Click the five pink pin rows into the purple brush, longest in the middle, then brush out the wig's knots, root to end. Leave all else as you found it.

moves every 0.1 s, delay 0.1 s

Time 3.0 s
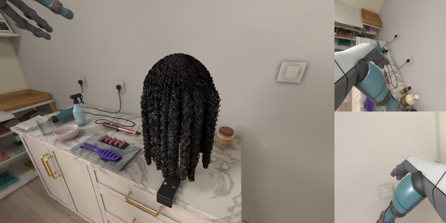C524 R603484339483558579576457548119t521486652i530630654m506630655e667551268 L423484364554556563582479447119t521513652i530370654m506370654e361536263 E478524

hold
E510502
E535506
E567511
E591515
E596516
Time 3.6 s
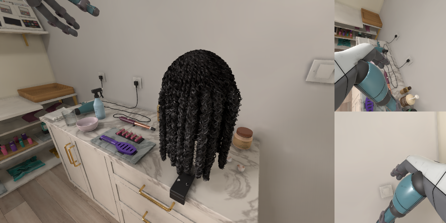C525 R619483322495558581583457536119t521486652i530630654m506630655e671551242 L445484374564556554573479435119t521513652i530370654m506370654e368535284 E487525

E577513
hold
hold
hold
hold
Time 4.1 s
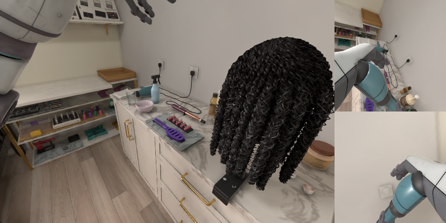C528 R643482279521558578590457508119t521486652i530630654m506630655e667550187 L494483383577556531549479415119t521513652i530370654m506370654e393534322 E505528

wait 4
B500501499
B500503497
B500505495
B500506493
B500508492
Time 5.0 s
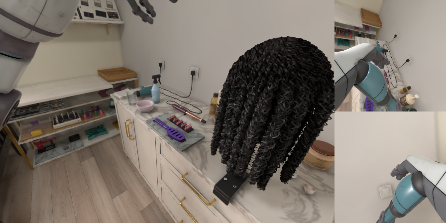C528 R643482279521559578590457508119t521486652i530630654m506630655e666550186 L494483383577556531549479415119t521513652i530370654m506370654e393534323 E506529

B500509491
B500510491
B500510490
B500510489
B500510489
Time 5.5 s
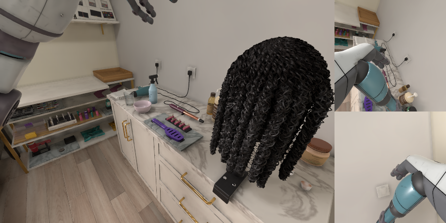C528 R643482279521558578590457508119t521486652i530630654m506630655e667550186 L494483383577556531549479415119t521513652i530370654m506370654e393534322 E506529

B500511489
B500510490
B500509490
B500508492
B500507493
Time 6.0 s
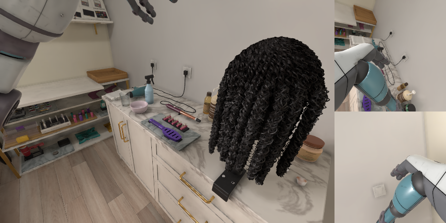C528 R643482279521558578590457508119t521486652i530630654m506630655e667550186 L494483383577556531549479415119t521513652i530370654m506370654e393534322 E506529

B500506494
B500504495
B500503497
hold
hold
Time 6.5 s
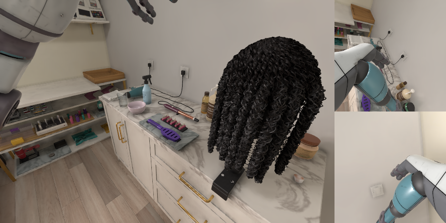C528 R643482279521558578590457508119t521486652i530630654m506630655e667550186 L494483383577556531549479415119t521513652i530370654m506370654e393534322 E506529

hold
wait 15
B501502500
B502506499
B503512497
B505517496
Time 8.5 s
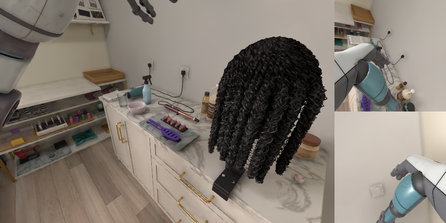C528 R643482279521558578590457508119t521486652i530630654m506630655e667550186 L494483383577556531549480415119t521513652i530370654m506370654e393534322 E506529

B506523495
B508527494
B509531493
B510534493
B510536492
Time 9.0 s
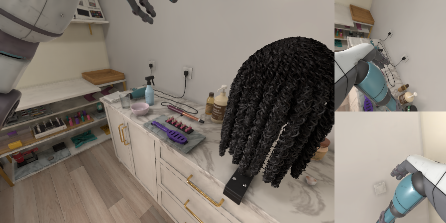C528 R643482279521558578590457508119t521486652i530630654m506630655e668550186 L494483383577556531549479415119t521513652i530370654m506370654e394534322 E506529

B511538492
B511538492
B511537492
B510536492
B510534493
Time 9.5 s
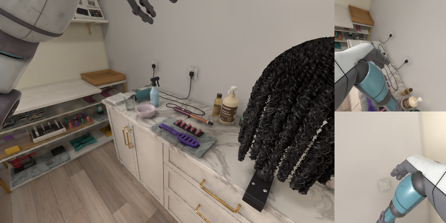C528 R643482279521558578590457508119t521486652i530630654m506630655e669550186 L494483383577556531549479415119t521513652i530370654m506370654e395534321 E506529

B509530493
B508526494
B506522495
B505517497
B503511498
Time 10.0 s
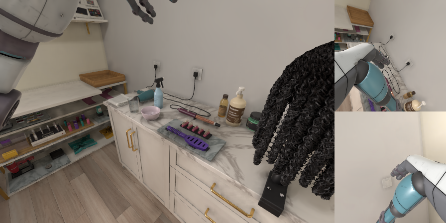C528 R643482279521558578590457508119t521486652i530630654m506630655e667550186 L494483383577556531549479415119t521513652i530370654m506370654e393534322 E506529

B502505499
B500503496
B500506487
B500513476
B500519465
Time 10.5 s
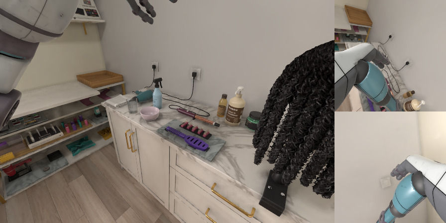C528 R643482279521559578590457508119t521486652i530630654m506630655e667549188 L494483383577556531549479415119t521513652i530370654m506370654e392534321 E506529

B500524455
B501529446
B502533438
B502535433
B502537429
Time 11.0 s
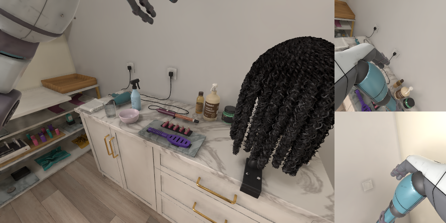C528 R643482279521558578590457508119t521486652i530630654m506630655e668550190 L494483383577556531549479415119t521513652i530370654m506370654e391534320 E506529

B502538428
B502537429
B502535432
B501533436
B501530442
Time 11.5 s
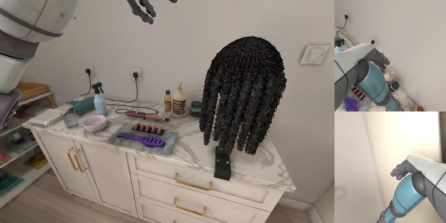C528 R643482279521558578590457508119t521486652i530630654m506630655e669550190 L494483383577556531549479415119t521513652i530370654m506370654e392534320 E506529

B501526450
B501521459
B500516470
B500510482
B500504493
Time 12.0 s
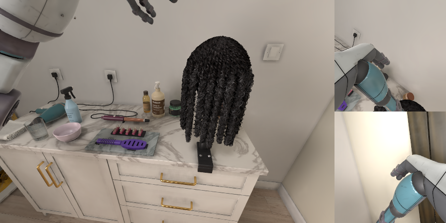C528 R643482279521558578590457508119t521486652i530630654m506630655e668550187 L494483383577556531549479415119t521513652i530370654m506370654e393534322 E506529

hold
hold
hold
hold
hold
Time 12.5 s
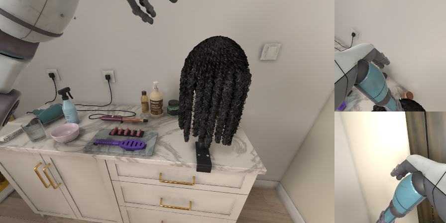C528 R643482279521559578590457508119t521486652i530630654m506630655e667550186 L494483383577556531549479415119t521513652i530370654m506370654e393534322 E506529

hold
Li498500500m500510500
Li496500500m500537493
Li493500499m501564468
Li494500499m502559450
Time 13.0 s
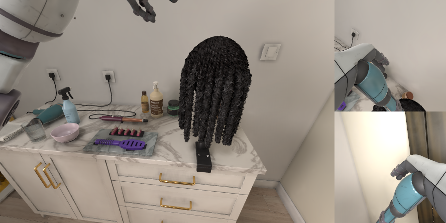C528 R643482279521558578590457508119t521486652i530630654m506630655e667550186 L494483383577556531549479415108t521514652i527371653m505398650e393534322 E506529

Lm503533450
hold
hold
Lm500500497
hold
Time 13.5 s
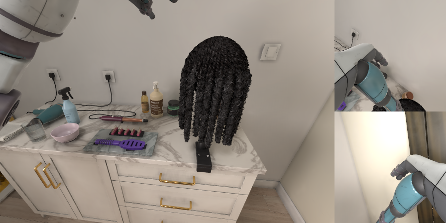C528 R643482279521558578590457508119t521486652i530630654m506630655e667550186 L494483383577556531549479415085t521514652i522371653m508445593e393534322 E506529

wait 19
L492503495500502500500t500498501i499509502
L483506489499505501500t500495501i499513502
L471509482499509502500t500492501i500514501
L464511477499511503500t500490501i500511500
L459517476499513503500t500489501i500510500
L457522478500513504500i500510500
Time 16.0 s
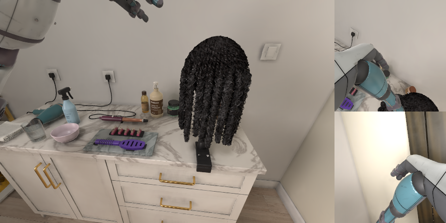C528 R643482279521558578590457508119t521486652i530630654m506630655e667550186 L484486376579558522540480411069t522507653i521387654m508445593e383539318 E506529

L457527482502513505500i500510500e456525468
L457530485503512506500t500498498i500510500e458525466
L458533488504511507500t500494499i500505500
L460535490505511507500t500491499i500505500
L463537493505510508500t499490500i500504500
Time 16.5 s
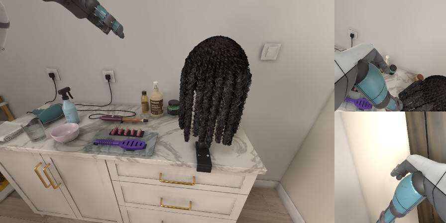C528 R643482279521558578590457508119t521486652i530630654m506630655e667550186 L462500366576564508522487403051t522496653i521402654m508446593e363552302 E506529

L465539495506509510500t499490500
L467541499507507511500t500489500
L469543501507507512500t501496500i501505500
L471544504507506514500t501483498i502520497m501500497
L474545507507505515500t500499500i499500500m501500500
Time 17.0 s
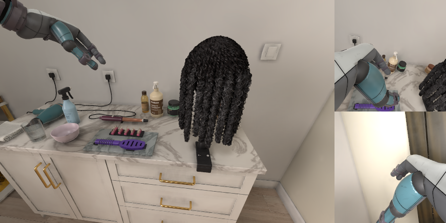C528 R643482279521558578590457508119t521486652i530630654m506630655e667550186 L444521365565576506508501400034t521481653i522406655m508446593e347563283 E506529

L477545510508504516500t500499500i499497500m500500501e484503472
L479545512508503517500t500504501i499490501e486501475
L483543514507503517500
L487542516507502517500
L490540518507501518500
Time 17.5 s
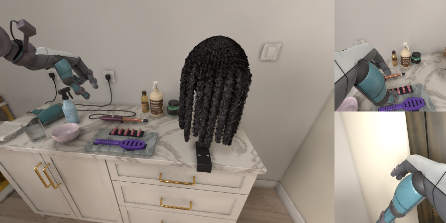C528 R643482279521558578590457508119t521486652i530630654m506630655e667549186 L431545370542590513497516401030t522477653i522408654m508446593e339565269 E506529

L494538520506500518500
L498535523505500518500
L502535525504499518500
L504535528499499515500
L505536529493500511500
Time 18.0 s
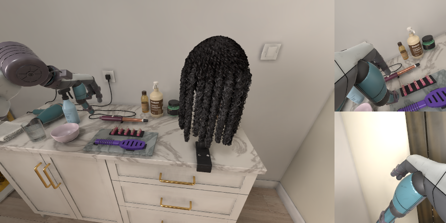C528 R643482279521558578590457508119t521486652i530630654m506630655e667549186 L427565381512597522490524403030t522477653i522407654m508446593e342570273 E506529

L505534528488500507500
L504532525486500504500
L503523519488500502500e519502523
L502516512492500501500
L501507505496499500500
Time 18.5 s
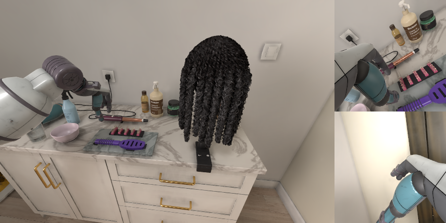C528 R643482279521559578590457508119t521486652i530630654m506630655e667549186 L428582394500600504487504401030t522477653i522407654m508446593e354575287 E506529

hold
L499499500500500500500
hold
hold
L508504502
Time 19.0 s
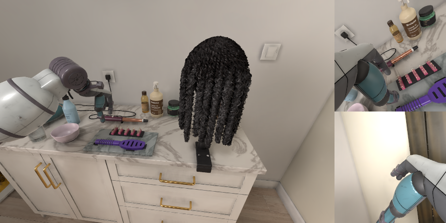C528 R643482279521558578590457508119t521486652i530630654m506630655e667550186 L429584395500600500488500401030t522477653i522407654m508446593e356575290 E506529

L517509504500499500500
L527515507
L534519509500499500500
L540522510501498501500
L542523510
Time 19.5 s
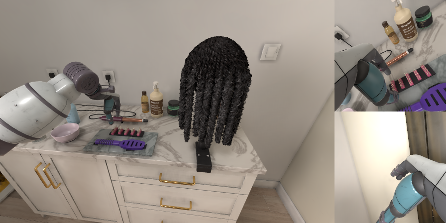C528 R643482279521558578590457508119t521486652i530630654m506630655e667550186 L438589397500600500489500401030t522477653i522407654m508446593e362579295 E506529

L537525509501499500500e522512515
L528526507500499500500
L516523504
L507518501
L501510500
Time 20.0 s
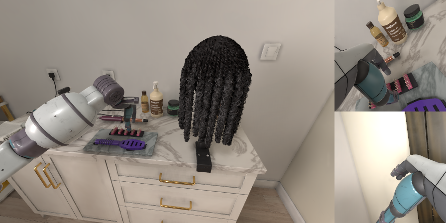C528 R643482279521559578590457508119t521486652i530630654m506630655e667549186 L455602401499600500491500400030t522477653i522407654m508446593e373585301 E506529

hold
hold
hold
L500506500
L499511500
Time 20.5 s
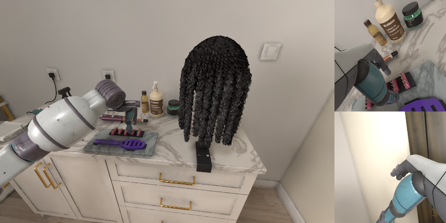C528 R643482279521558578590457508119t521486652i530630654m506630655e667549186 L455604401500600500491500400030t522477653i522407654m508446593e373587301 E506529

L499513500
L499510501500501499500
L500506500
hold
hold
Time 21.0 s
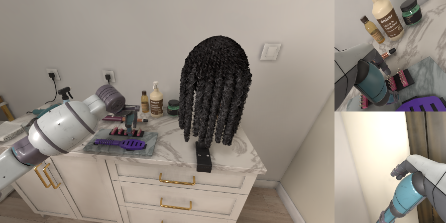C528 R643482279521558578590457508119t521486652i530630654m506630655e667549186 L455609401500600500490500400030t522477653i522407654m508446593e372589299 E506529

Lt500497500i500501500
Lt500494500i500504500
Lt500494500
Lt500495500i500504500
Lt499496500i500504500
Lt499496500i500504500
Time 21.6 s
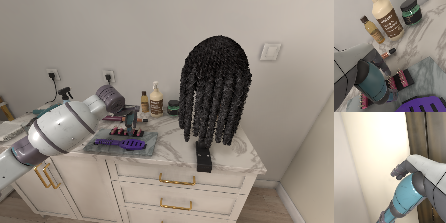C528 R643482279521558578590457508119t521486652i530630654m506630655e667549186 L455609401500600500490500400022t522471653i522411654m508446593e372589299 E506529

Lt500496500i501504500
Lt500496500i500504500
Lt500496500i500504500
Lt500501500i500501500
Lt501496499i501504499m500500499
